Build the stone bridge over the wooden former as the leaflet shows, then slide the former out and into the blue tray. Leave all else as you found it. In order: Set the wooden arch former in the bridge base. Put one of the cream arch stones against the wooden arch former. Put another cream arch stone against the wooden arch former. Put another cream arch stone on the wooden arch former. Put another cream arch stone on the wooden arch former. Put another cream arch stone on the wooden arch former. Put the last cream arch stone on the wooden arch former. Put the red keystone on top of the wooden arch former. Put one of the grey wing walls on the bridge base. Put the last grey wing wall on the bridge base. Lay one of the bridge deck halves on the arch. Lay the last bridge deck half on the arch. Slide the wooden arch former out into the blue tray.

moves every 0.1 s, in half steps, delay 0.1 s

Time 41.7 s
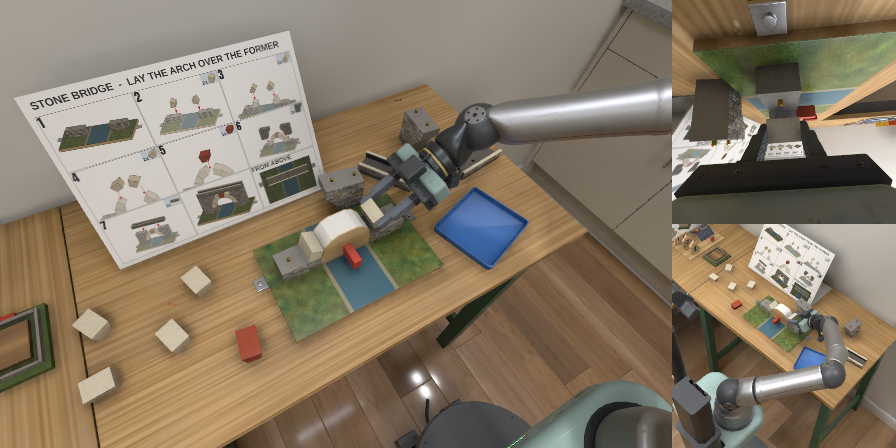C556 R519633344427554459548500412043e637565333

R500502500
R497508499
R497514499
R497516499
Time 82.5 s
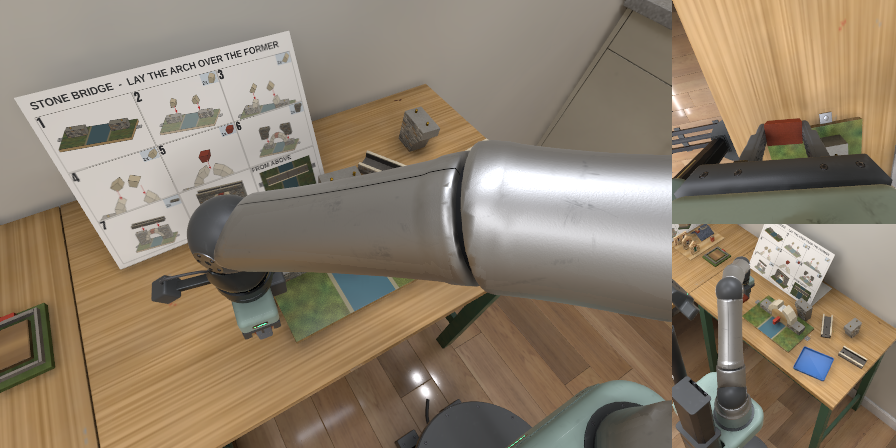C556 R477634299500600500461500592047e550531269

R556452571500494500500
R557456573500494500500
R558460575
R558462575500496500500
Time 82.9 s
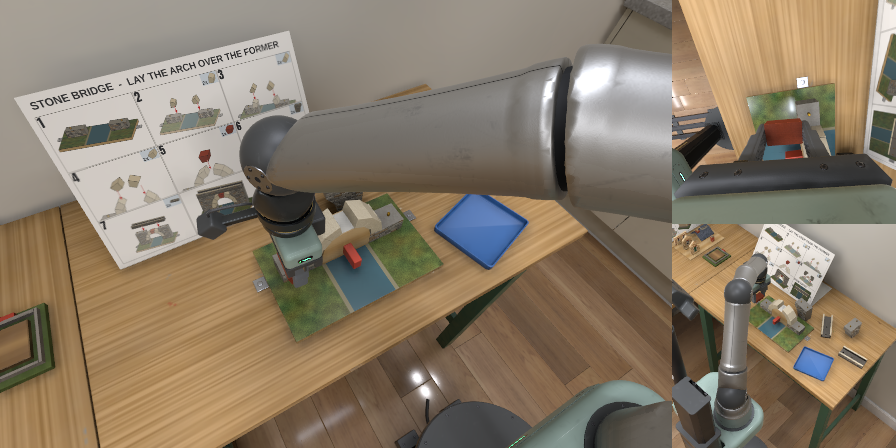C556 R489624315500600500457500590047e559525274

R559466574502494499500
R555480570502494499500
R546492561500494500500
R532510541
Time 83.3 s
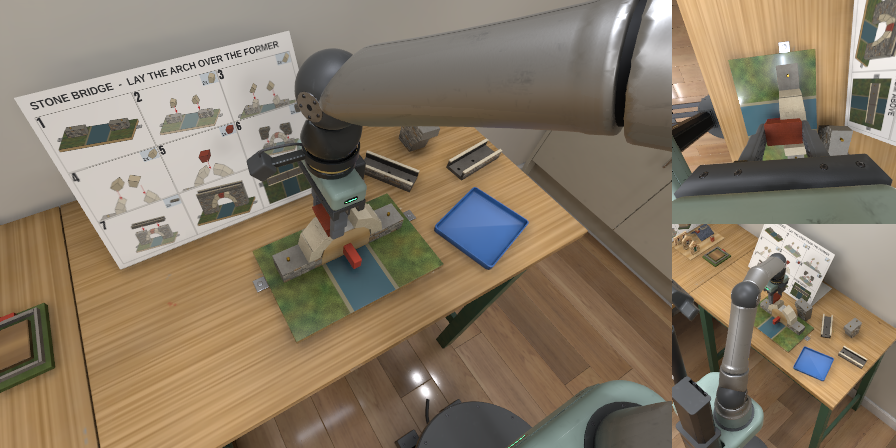C556 R501617331500600500453500588047e566523278

R516524521500498500500
R504520507
hold
hold
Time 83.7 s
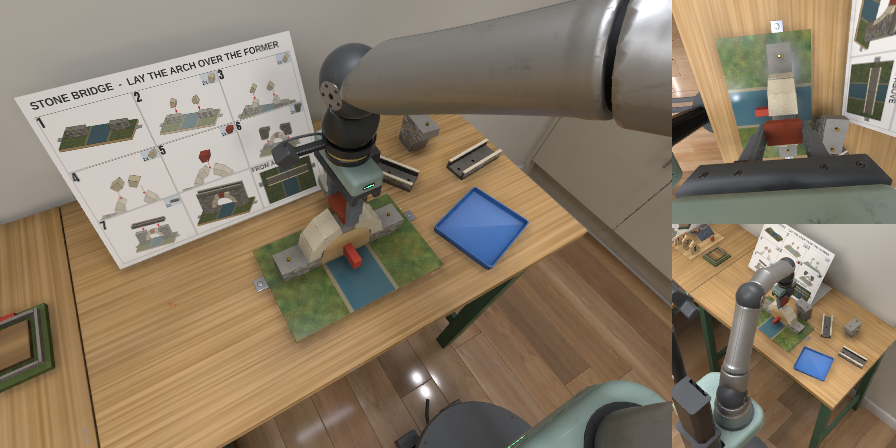C556 R506620337500600500452500587047e567524281

R500500500
R500502500
R500512500
R500524500
R502528499
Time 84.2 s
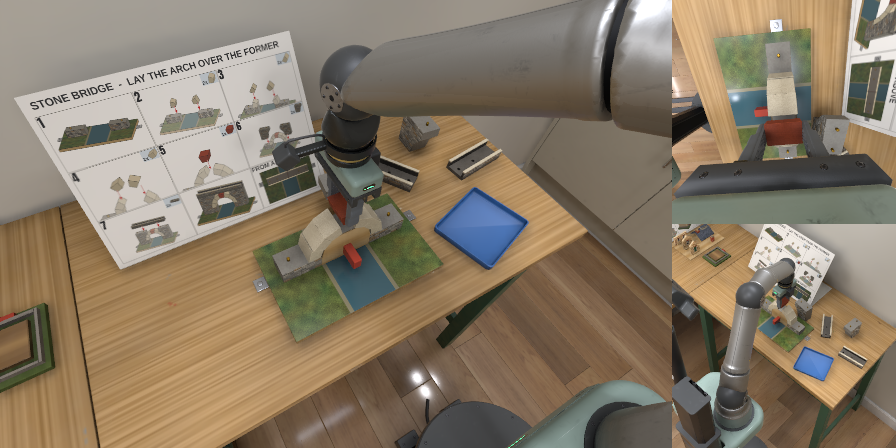C556 R506621337500600500452500588047e566524281

R502524499
R500518500
R500512500
R500506500
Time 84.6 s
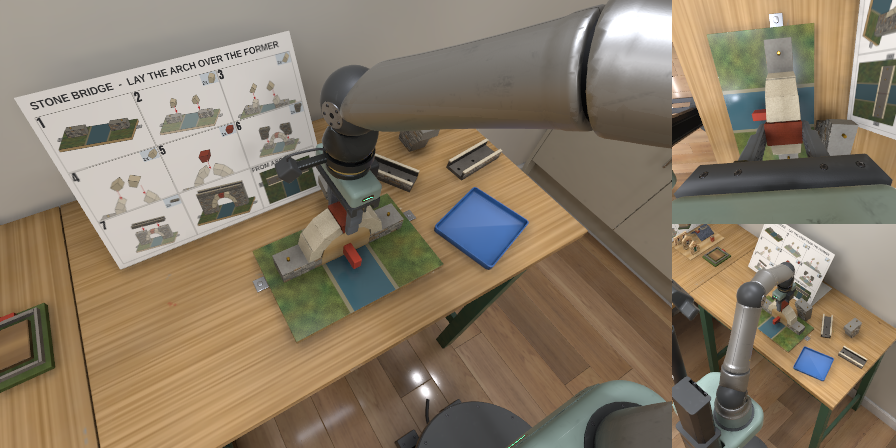C556 R506626337500600500452500588047e565525283

R500502500500500500519
hold
hold
hold
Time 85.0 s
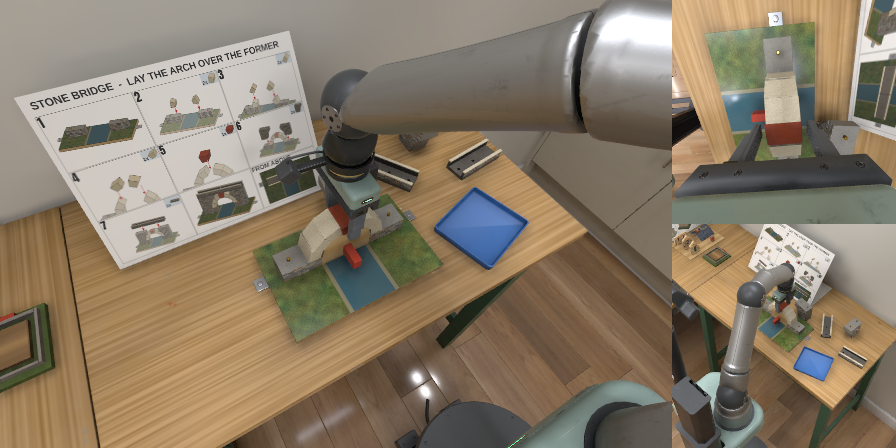C556 R506627337500600500452500588066e565526283

R500498500
R500482500
R501460502500500500496
R501442509500502500500
R502436518500504500500
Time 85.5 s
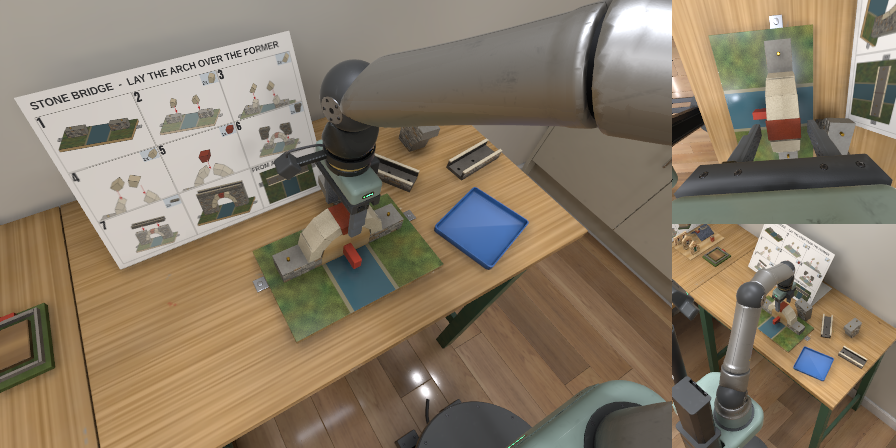C556 R506621337500600500452500588062e567524281

R502454537500506500500
R504480554500508500500
R503512572499508498500
R505532578500508500500
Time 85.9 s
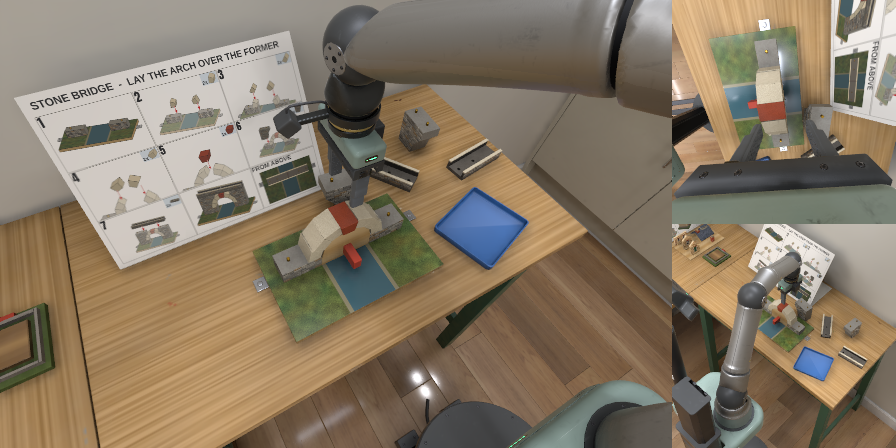C556 R507613345500600500456500590062e567525284

R504544576500508500500
R505544566500508500500
R503542546500506500500
R503536527503504501500
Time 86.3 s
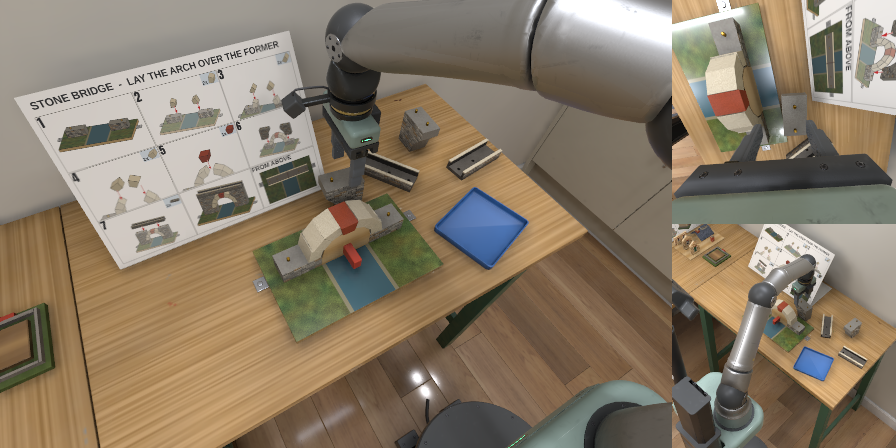C556 R508622361500600499461501592062e561534295

R500520512
hold
hold
R500522500
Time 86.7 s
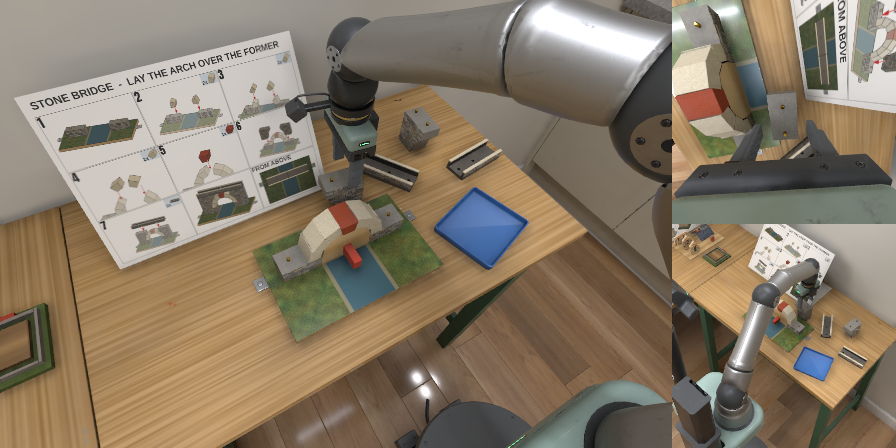C556 R508627365500600500463500593062e560537297

R500544500
R500548500
R500542500
R500536500
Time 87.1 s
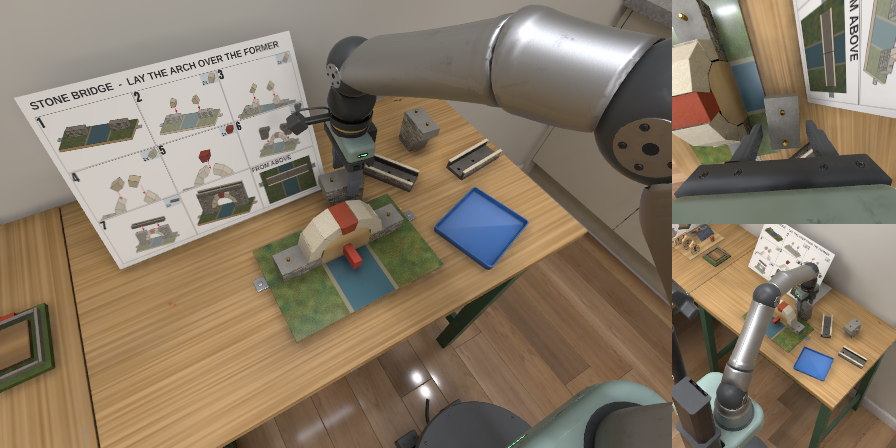C556 R508634365500600500463500593062e558539299

R500530500
R500520500
R500512500
R500506500
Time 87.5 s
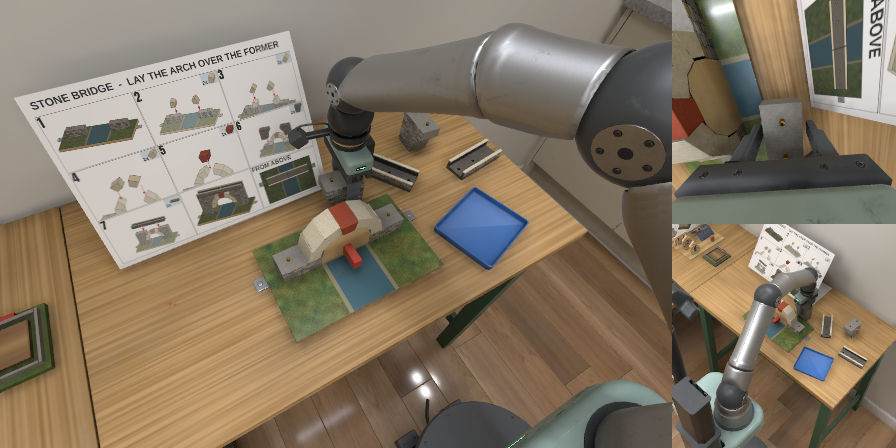C556 R508640365500600500463500593062e557541300

hold
R500500500500500500460
R500500500500500500460
R500500500500500500460
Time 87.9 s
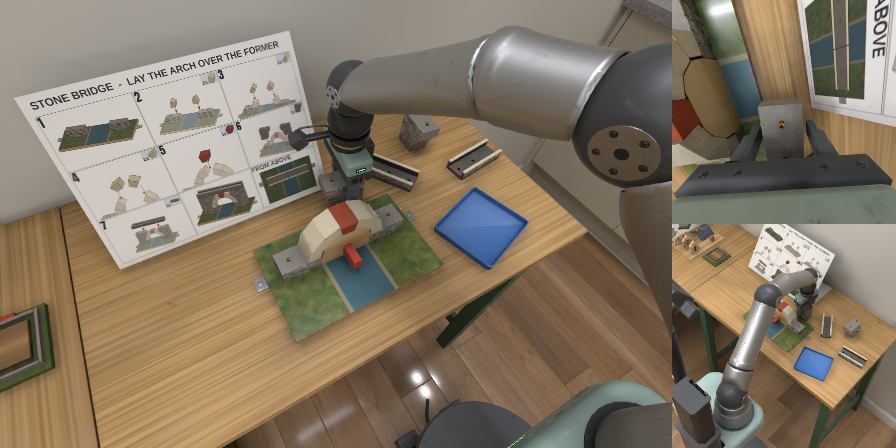C556 R508641365500600500463500593057e557541300

R500500500500500500490
R500496500500500500490
R500478500500500500490
R500454500
R501428497500496500500
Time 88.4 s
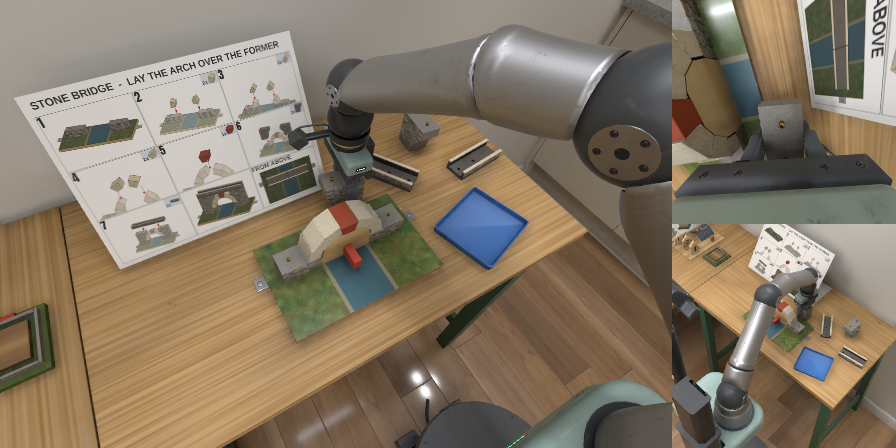C556 R508640365500600500463500593044e557541300

R504408495500494500500
R509398492500494500500
R516402487500494500500
R526422478500494500500
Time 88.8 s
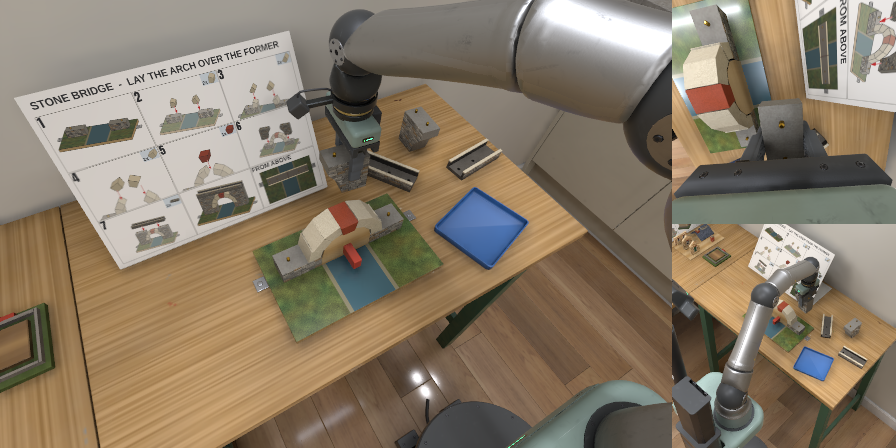C556 R509621364500600500460500591044e562534295

R540446467500494500500
R552484455500494500500
R557520449497494499500
R552544455497496499500
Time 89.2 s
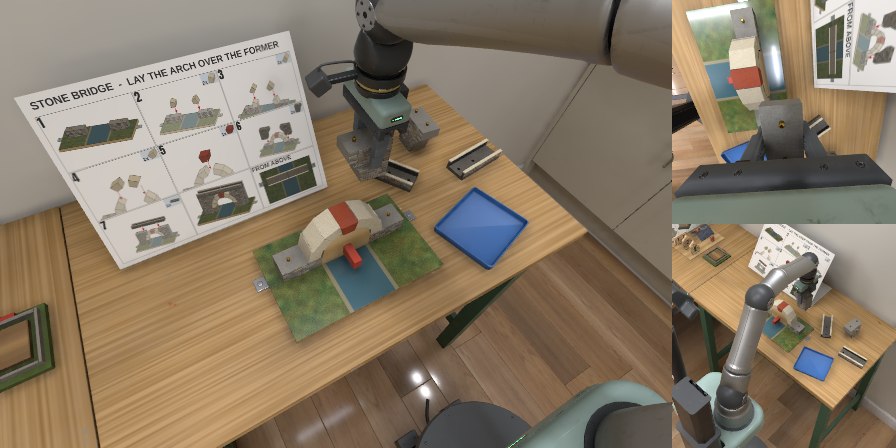C556 R519611355500600501455499589044e572523286

R542552466500496500500
R525550479500496500500
R511540491500496500500
R502522499
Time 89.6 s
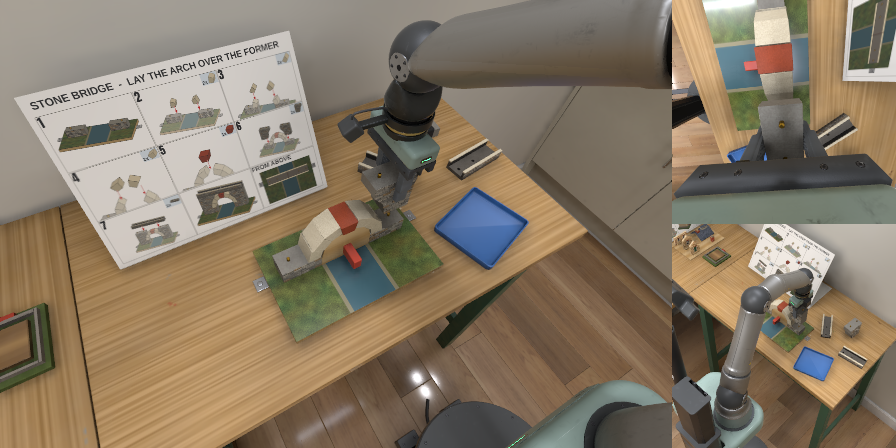C556 R527622349500600500452500588044e574521284

R500504500
hold
hold
R500508500
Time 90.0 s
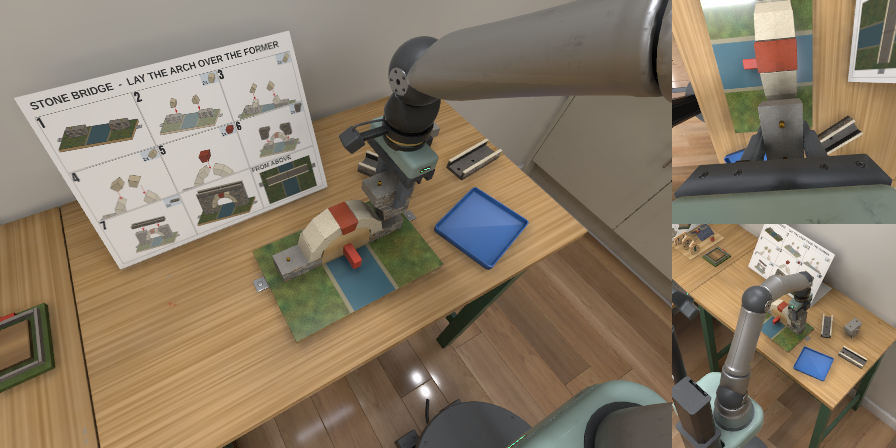C556 R527623349500600500451500587044e574522284

R502518499
R502522499
R500518500
R497514499
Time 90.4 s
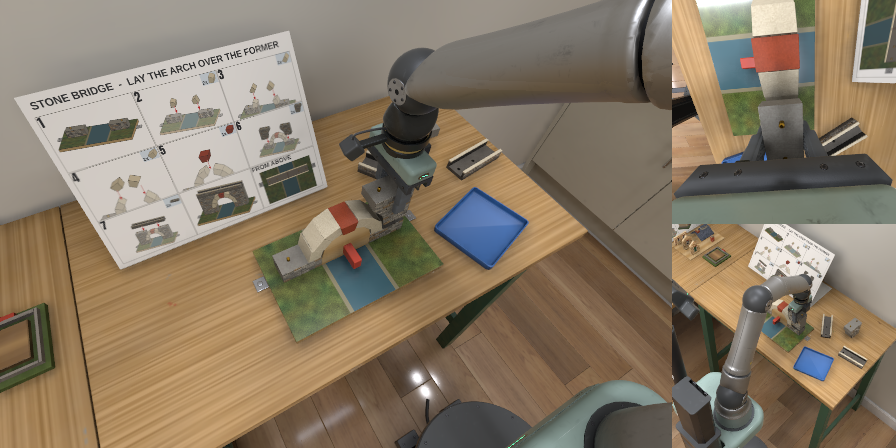C556 R527628349500600500451500587044e573523286

R497510499
R499506498
R496504498
hold
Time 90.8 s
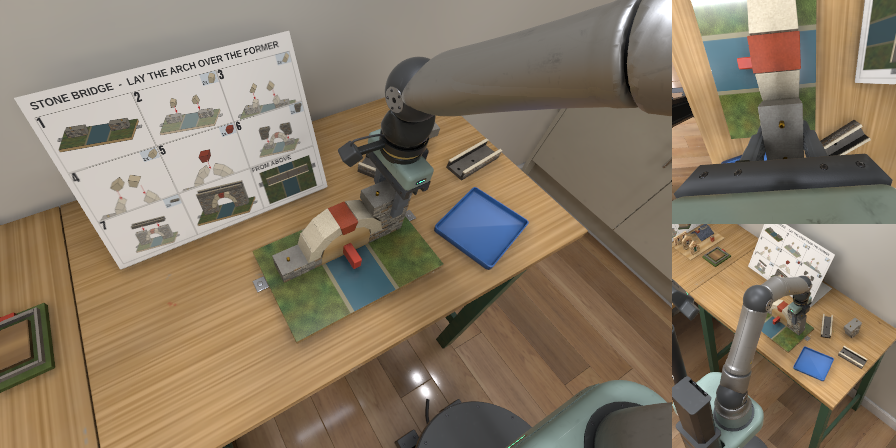C556 R527630349500600500452500587044e572523286

hold
R499502498
R499504498
hold
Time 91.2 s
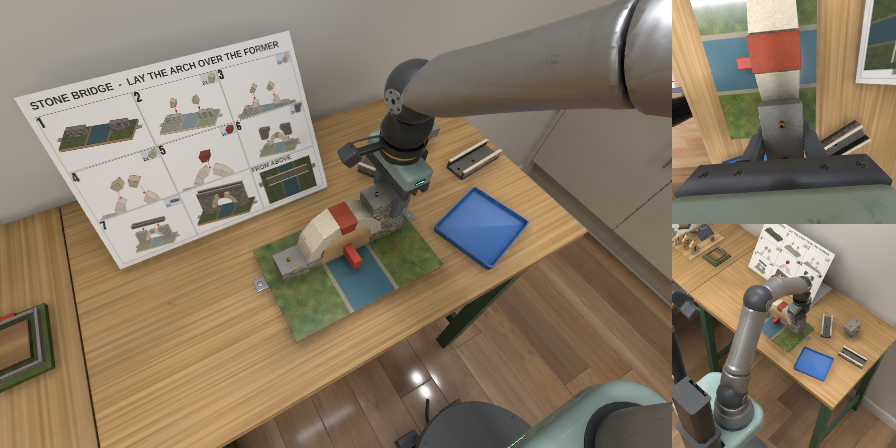C556 R526630349500600500452500587044e572524286

hold
R499500498498500501518
hold
hold
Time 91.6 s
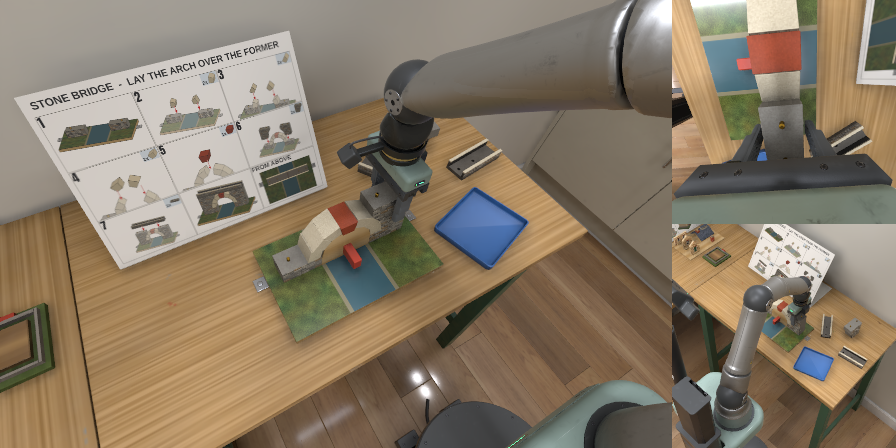C556 R526630348500600500451500587062e572524286

R500502500500500500500
R500498500
R500478500
R500452500
R500426500
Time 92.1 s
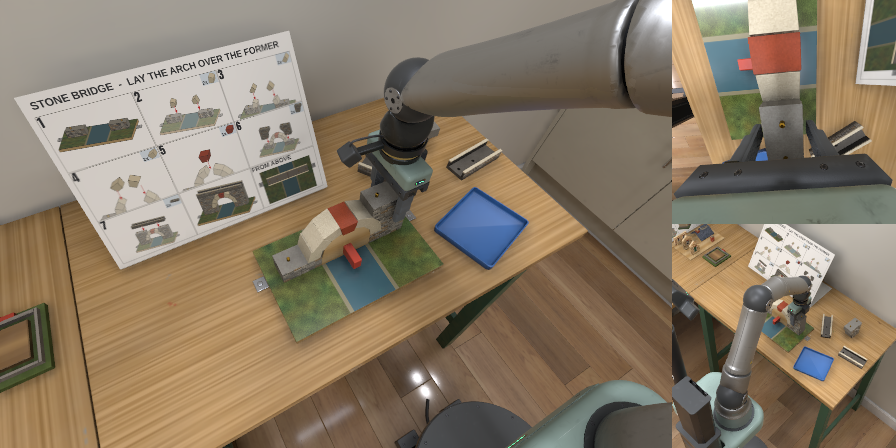C556 R526629348500600500451500587062e572523286

R502416503500498500500
R509436521500484500500
R517466544500468500500
R525492565499456498500
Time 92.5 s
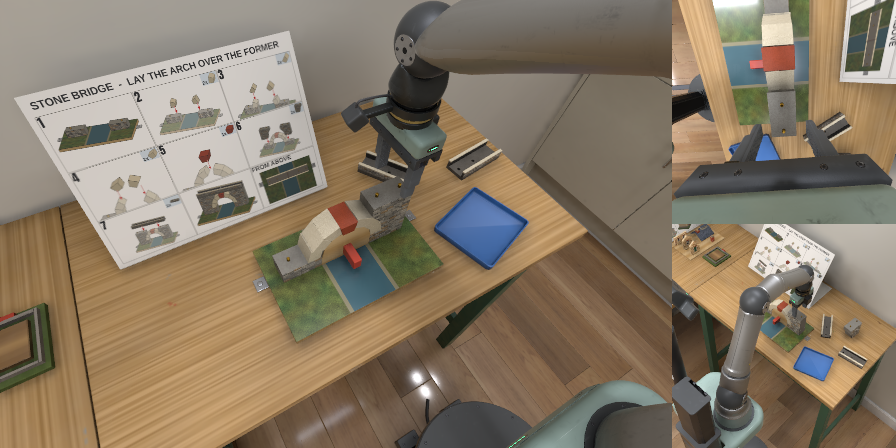C556 R527613350500600500447500585062e577520283

R531504578500450500500
R532512582500448500500
R532516582500448500500
R531518580500448500500
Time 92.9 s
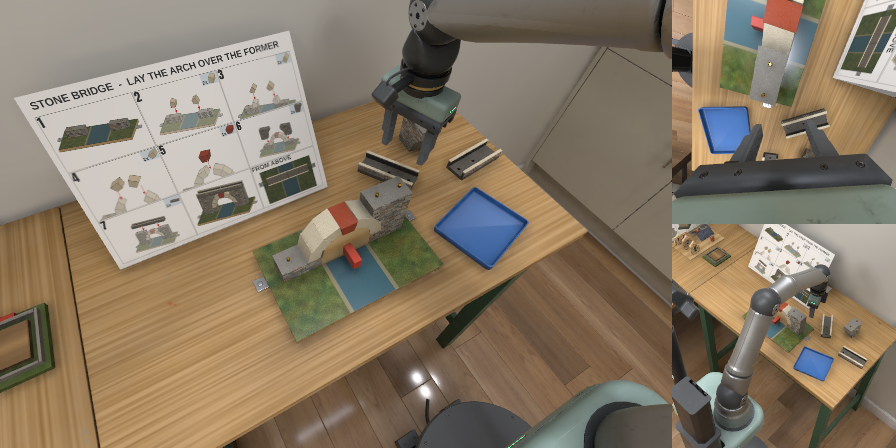C556 R533613366500600500420500560062e577524293

R532518582502448499500e514536562
R532518582502448499500
R532520582500448500500
R531522580500448500500
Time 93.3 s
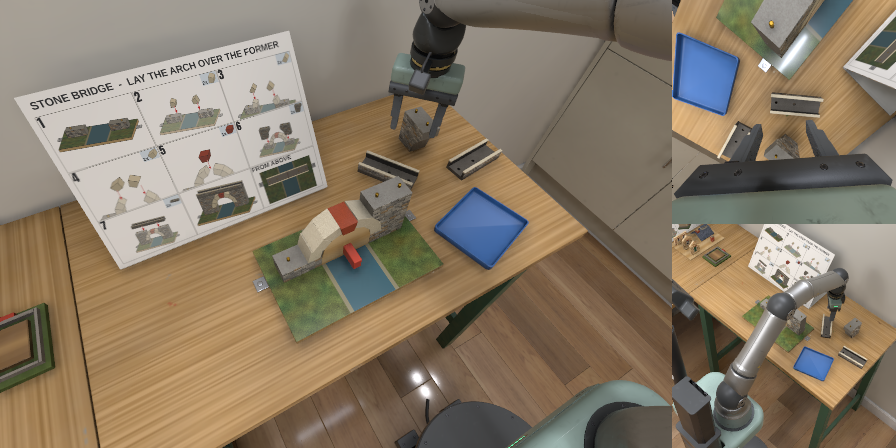C556 R540617384500600500403501524062e579533307

R531522580501448502500
R530522576501446502500
R526524566500448500500
R521526551502456499500
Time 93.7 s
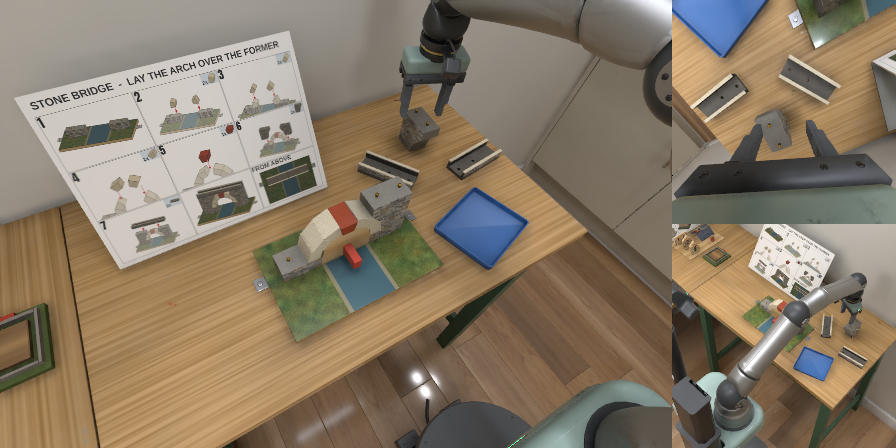C556 R547621402500600499401500484062e582545320

R513526535503466501500
R506516517502480499500
R500506504500494500500
hold
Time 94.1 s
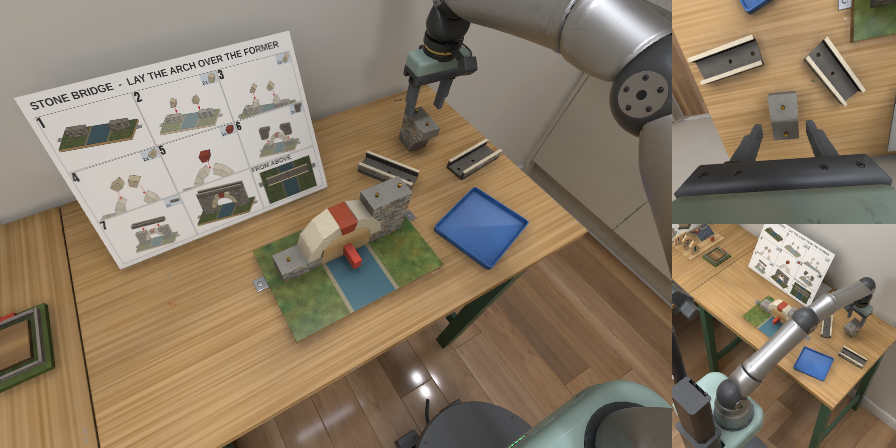C556 R550626410500600500409500459062e583553327

hold
R500522500
R500542500
R498548501
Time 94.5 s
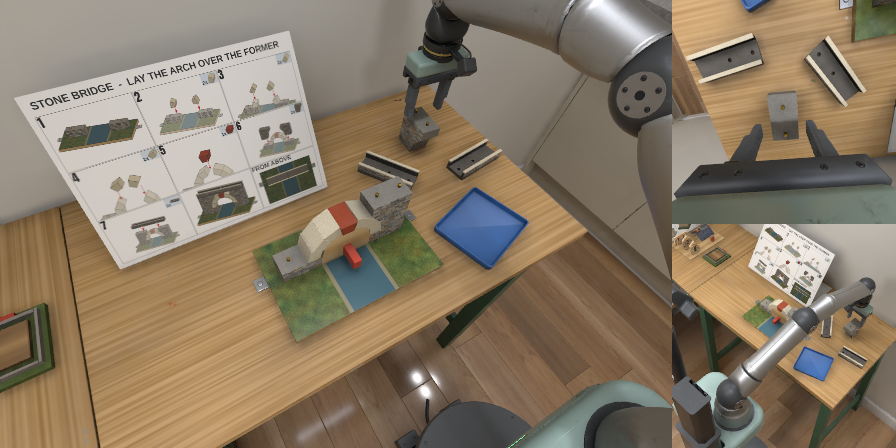C556 R550628410500600500409500459062e584554327

R497542499
R499536498
R500528500
R500520500
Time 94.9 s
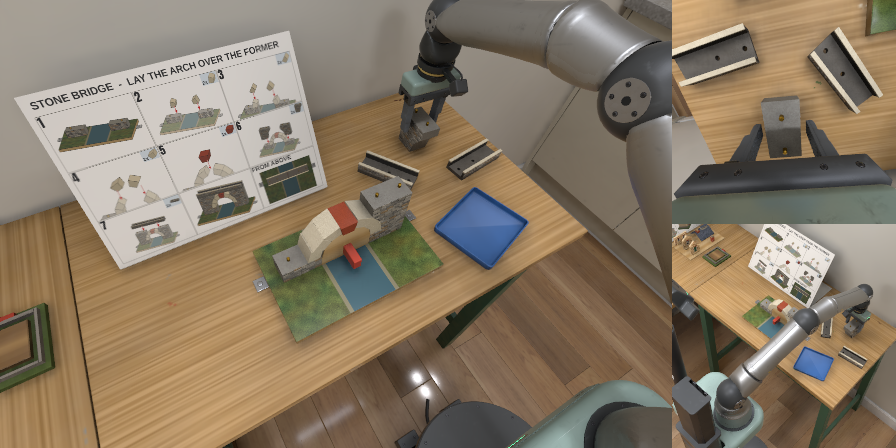C556 R550638410500600500409500459062e583557329

R500514500
hold
hold
R500500500500500500460
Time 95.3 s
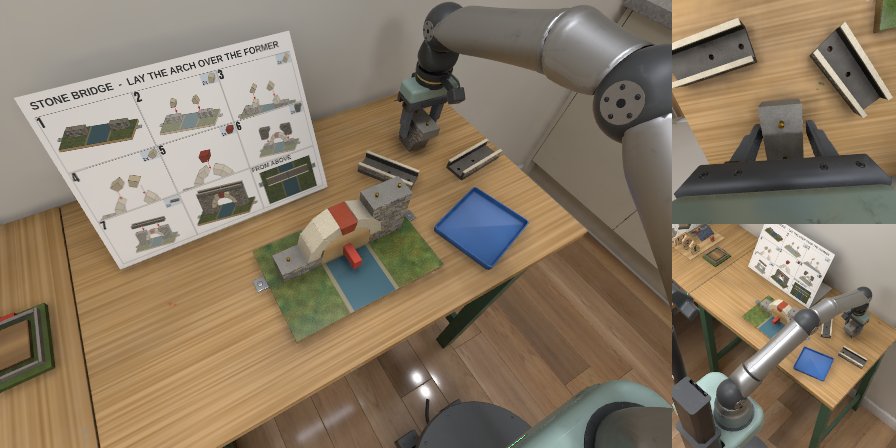C556 R550641410500600500409500459062e583557329

R500500500500500500460
R500500500500500500460
R500500500500500500490
R499496498500498500490
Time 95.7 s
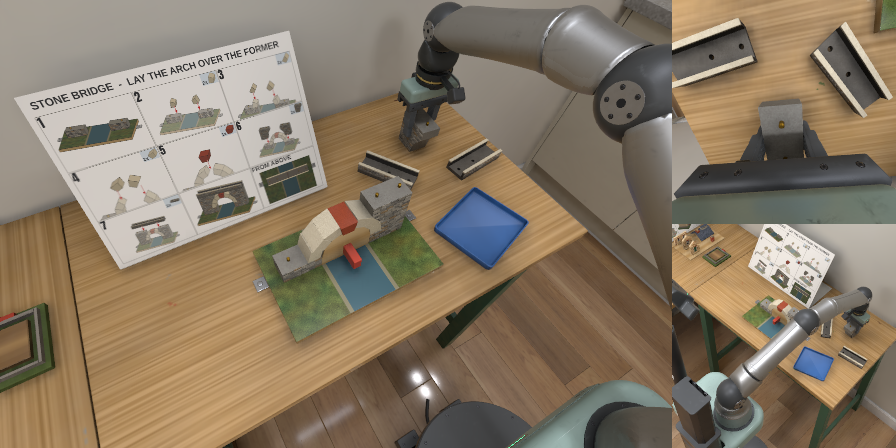C556 R550641410500600500409500459044e583557329

R499478498500496500490
R497454495500490500500
R485434481500478500500
R471424462500468500500
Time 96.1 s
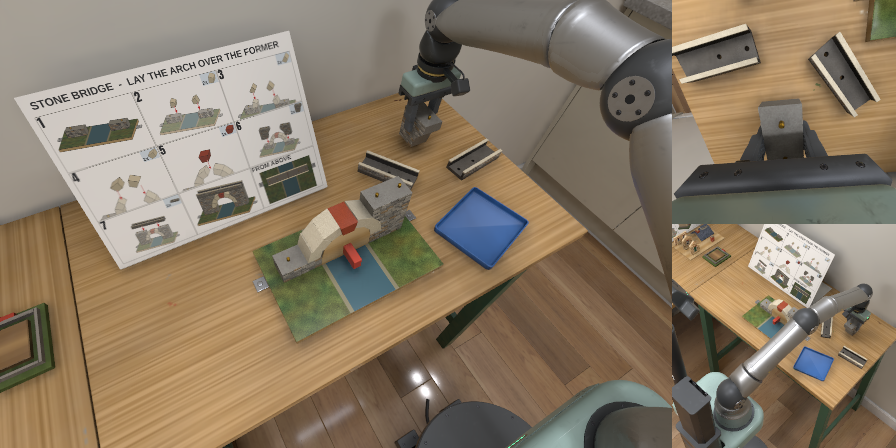C556 R549635409500600500412500453044e583555328

R457430444500464500500
R449442433500464500500
R444454429500464500500
R441460424500464500500
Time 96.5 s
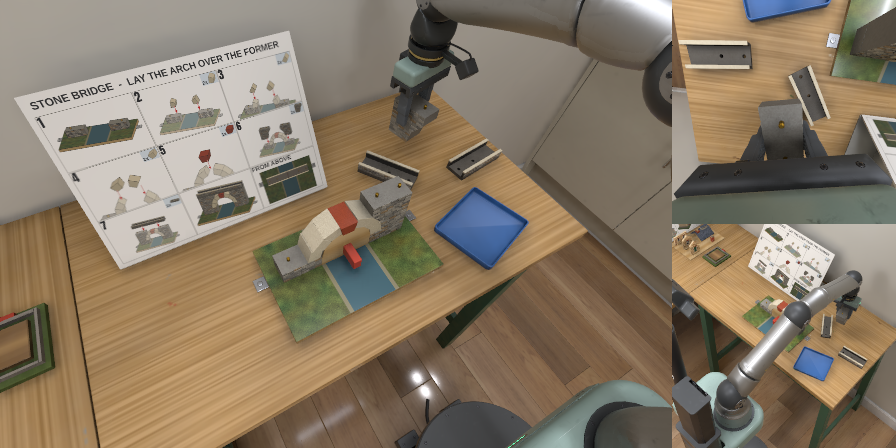C556 R539621396500600500427500431044e582544320

R440466422499464498500
R439470420499464498500
R439472420500464500500
R439472420500464500500
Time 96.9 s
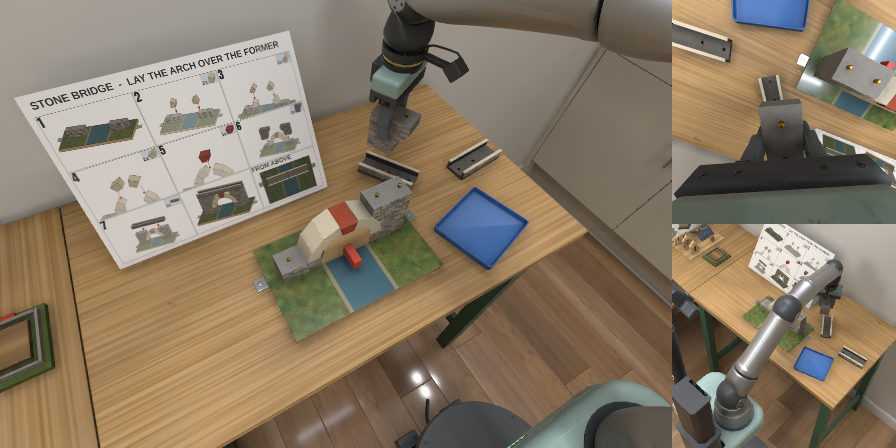C556 R524613376500600500452500412044e580533308

R439472420498464501500
R439474420498464501500
R439472420500464500500
R437472421500464500500
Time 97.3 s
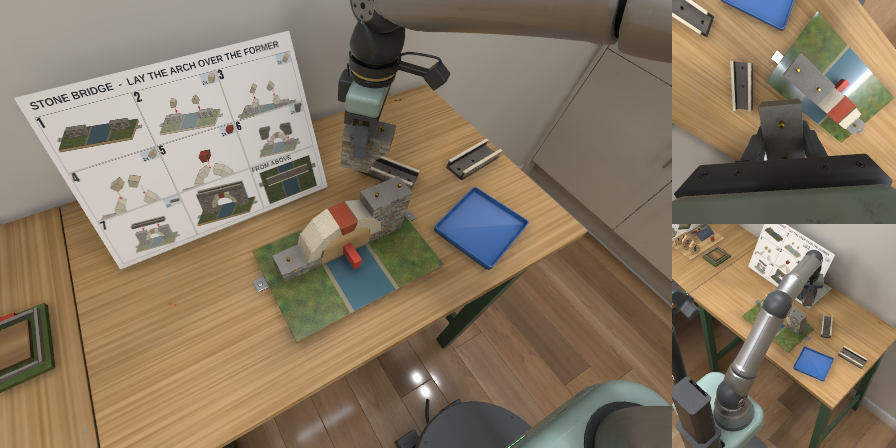C556 R513608361500600500475500403044e578530302

R439476420500464500500
R439480420500464500500
R439488420500464500500
R437502421500464500500
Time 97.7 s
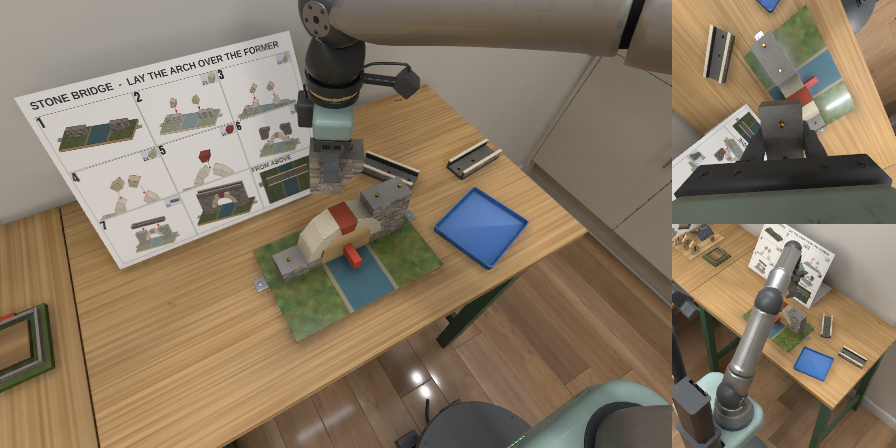C556 R499603343500600500503500400044e574527295

R443526427500464500500
R452548436498464501500
R466564455498464501500
R482570476500466500500
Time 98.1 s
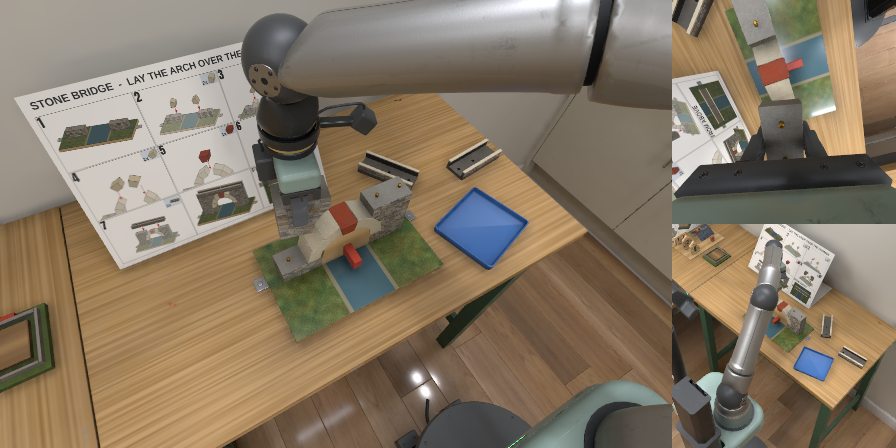C556 R487613327500600500534500406044e567530294

R492560488500472500500
R497542495500478500500
R500522500
hold
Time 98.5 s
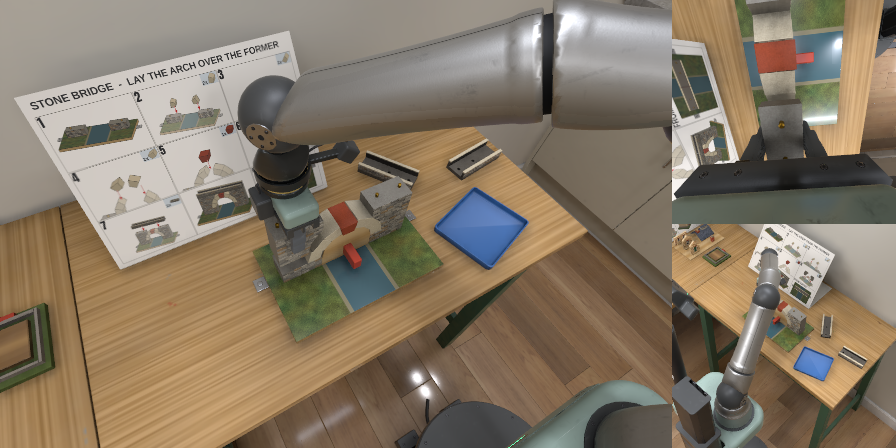C556 R486623326500600500548500412044e565532296

R500498500500500500500
hold
R500500500
R500508500
R501516502
